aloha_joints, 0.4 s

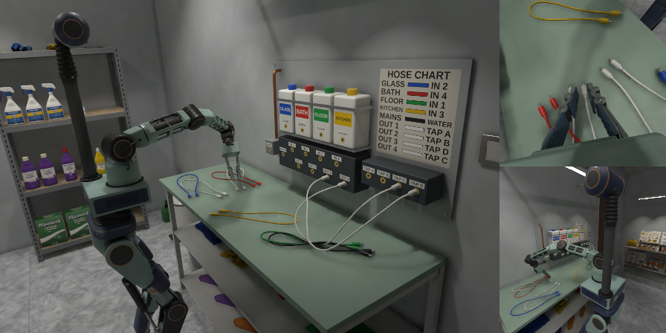R joints -8 77 40 49 -62 95 149, 600 117 76, -15 -54 -82, -97 26 1, 23. Torso joints 399. Base. Camera -191 -1406 700, 48 82 -32, 85 -52 -6
[-0.144, 1.341, 0.700, 0.863, -1.080, 1.656, 2.598, 0.16, 0.399, 0.000, 0.000, 0.000]

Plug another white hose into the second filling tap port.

[-0.149, 1.355, 0.692, 0.850, -1.081, 1.651, 2.599, 0.16, 0.399, 0.000, 0.000, 0.000]
